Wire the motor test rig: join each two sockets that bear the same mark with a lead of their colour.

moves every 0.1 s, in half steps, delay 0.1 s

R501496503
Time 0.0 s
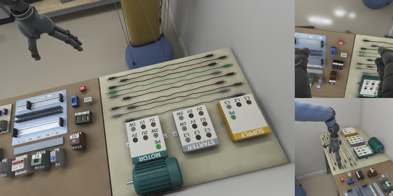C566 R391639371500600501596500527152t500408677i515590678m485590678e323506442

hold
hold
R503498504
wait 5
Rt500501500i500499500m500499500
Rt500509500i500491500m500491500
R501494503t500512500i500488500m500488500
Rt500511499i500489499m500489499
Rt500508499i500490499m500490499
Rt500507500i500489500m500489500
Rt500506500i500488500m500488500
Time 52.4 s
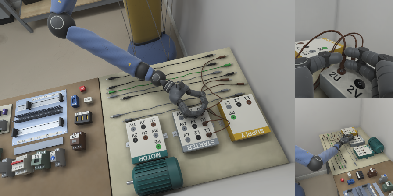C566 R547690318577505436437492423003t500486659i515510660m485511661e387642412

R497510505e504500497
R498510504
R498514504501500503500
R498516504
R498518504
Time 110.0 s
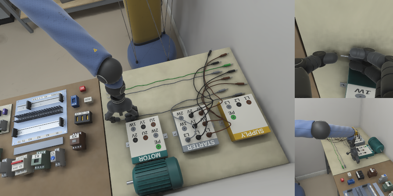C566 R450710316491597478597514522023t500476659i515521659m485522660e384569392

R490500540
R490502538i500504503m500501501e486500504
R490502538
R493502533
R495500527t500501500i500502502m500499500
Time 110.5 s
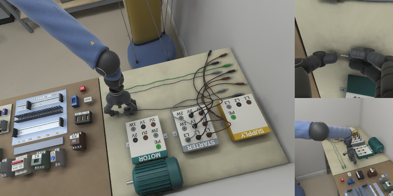C566 R448710325491597478597514522023t500476658i515521659m485522660e378568394

R499492515500502500500
R500482509501508498500
R506470506503526495500
R511462504504546489500i500499500e500502500
R518466505505572482500i500499499e500510500
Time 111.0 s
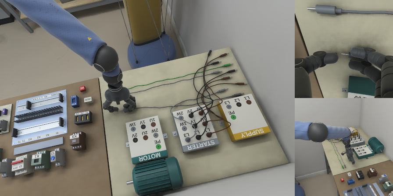C566 R447707328491597479598512514023t500477658i515523661m485521660e375567395

R519476506506590481500e501522498
R522484505508598482500e508532498
R522492505510600482500e512538495
R522492505511602483500e512538495
R521494507512602486500e514532496
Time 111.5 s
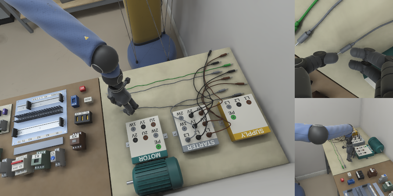C566 R452702329496599490580498440022t500477658i515522660m485521660e375572395

R518496505511586492500
R516494504507568495500
R509498505505538496500
R503498504
hold
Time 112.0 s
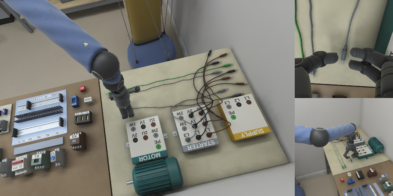C566 R457702330500600500524500403022t500477658i515522660m485521660e377578395

hold
R502506501499504502500t500504500i500496500m500496500
R500516500500508500500t500501500i500499500m500499500
R500526500500510500500t500503499i500498499m500497499
R500528500500510500500t500499500i500499500m500499500
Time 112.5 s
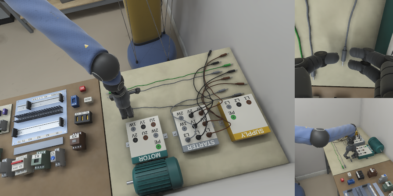C566 R456703330500600500520500402018t500479658i515520660m485519660e377579395

R502526501t500501499i500498499m500498499
R502522501500504500500t500502501i500498501m500499501
R501516503t500501500i500499500m500499500
R500510504t500501501i500499501
R501504503t500501499i500499499m500498499
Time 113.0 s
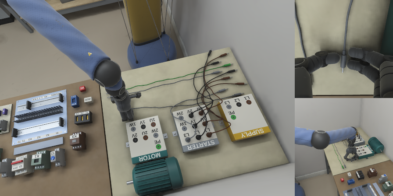C566 R456711329500600501515501401015t500480658i515518660m485518660e379584394

Rt500501500i500499500m500500501
Rt500503500i500496500m500496500
Rt500504501m500496501
Rt500504501i500496501m500496501
Rt500500501i500496501m500496501
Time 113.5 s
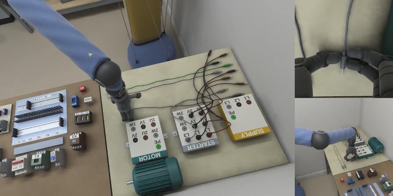C566 R456711329500600500515500401009t500483658i515515660m485515660e379584394

Rt500499500i500499500m500499500
Rt500501499i500499499m500499499
Rt500504497i500498498m500498498
Rt500505497i500497498m500497498
hold
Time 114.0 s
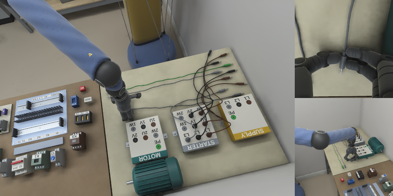C566 R456711329500600500515500401007t500484658i515513660m485514660e379584394

Rt500505498m500496499
hold
Ri500497499
hold
R500494504t500506497i500495498m500494498
R503476504499502497500t500512494i500490495m500490495e499488497
R509450500498504495500t500517489i500485492m500485492
